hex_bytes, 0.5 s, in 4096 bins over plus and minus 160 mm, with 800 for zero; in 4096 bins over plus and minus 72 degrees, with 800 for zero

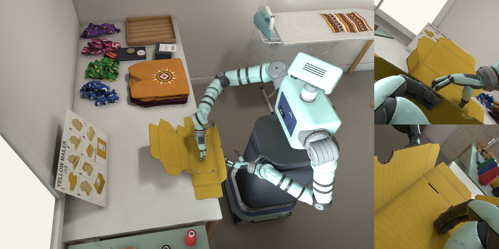R 134 1354 799, 0 100 -1, 9 -1 -100, 64, tips 13 0 105, 18 77 105, 3 77 105. L 280 1320 773, -53 10 84, 85 5 53, 61, tips 13 -1 104, 16 -74 106, 3 -76 105. Base. Camera 1368, 3 81 59, 100 -4 0

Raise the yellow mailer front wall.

7FD80180280080080068E8078438078007BF80D7FB7EC80A81262F8D47EB63A8CD3138008008008267E480480A7F1800800800800
